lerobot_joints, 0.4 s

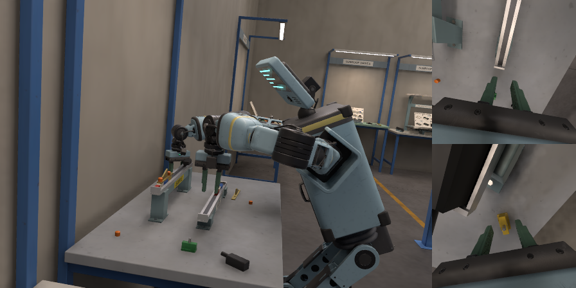R joints 124 14 -120 47 -65 76 74, 671 -194 39, 0 -1 -100, 73 69 -1, 48. L joints 149 71 -114 118 102 -91 -44, 422 358 153, 0 0 -100, -100 1 0, 30. Torso joints 404. Base. Camera 253 1568 501, 13 -98 -16, -98 -15 10
{"right_j1.pos": 124.3, "right_j2.pos": 14.0, "right_j3.pos": -120.0, "right_j4.pos": 46.8, "right_j5.pos": -65.2, "right_j6.pos": 75.6, "right_j7.pos": 74.1, "right_grip.pos": 43, "left_j1.pos": 149.0, "left_j2.pos": 70.6, "left_j3.pos": -113.6, "left_j4.pos": 118.4, "left_j5.pos": 102.0, "left_j6.pos": -91.2, "left_j7.pos": -44.5, "left_grip.pos": 27, "t1.pos": 404.2, "forward.pos": 0.0, "left.pos": 0.0, "turn_left.pos": 0.0}

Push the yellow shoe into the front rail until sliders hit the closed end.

{"right_j1.pos": 123.0, "right_j2.pos": 13.8, "right_j3.pos": -120.1, "right_j4.pos": 46.2, "right_j5.pos": -65.5, "right_j6.pos": 74.6, "right_j7.pos": 73.9, "right_grip.pos": 43, "left_j1.pos": 149.0, "left_j2.pos": 70.6, "left_j3.pos": -113.7, "left_j4.pos": 118.4, "left_j5.pos": 102.1, "left_j6.pos": -91.2, "left_j7.pos": -44.5, "left_grip.pos": 27, "t1.pos": 404.2, "forward.pos": 0.1, "left.pos": 0.0, "turn_left.pos": 0.0}
